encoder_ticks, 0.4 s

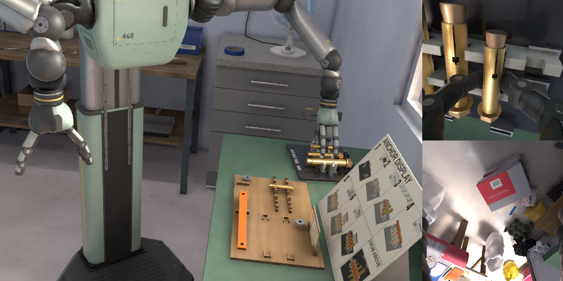R joints -31 118 22 132 -65 10 57, 381 -358 249, 0 0 -100, 0 100 0, 126, tips 0 -75 145, 23 74 147, 0 74 147, -23 74 147. L joints 46 94 -85 88 -40 12 54, 352 622 53, 19 -12 -97, -82 53 -23, 9, tips 0 14 144, 23 -79 145, 0 -13 146, -23 -78 145. Torso joints 799. Camera 1330 -633 788, -72 54 -44, 57 82 8
1698,3396,2296,3546,1310,2164,2694,126,0,-75,145,23,74,147,0,74,147,-23,74,147,2569,3120,1080,3055,1593,2181,2667,9,0,14,144,23,-79,145,0,-13,146,-23,-78,145,799

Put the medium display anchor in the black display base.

1697,3396,2296,3546,1310,2164,2694,126,0,-75,145,23,74,147,0,74,147,-23,74,147,2561,3109,1073,3045,1609,2180,2668,0,0,-4,135,23,-78,145,0,14,131,-23,-78,145,799
